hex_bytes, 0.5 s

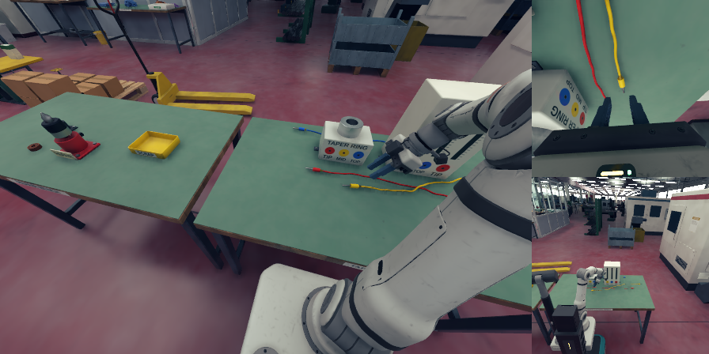R 358 435 402, -46 88 9, -18 1 -98, 32. Base. Camera 1308, 0 76 65, 100 0 0

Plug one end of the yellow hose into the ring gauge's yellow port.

7D37F787975D8036E5B56800800800
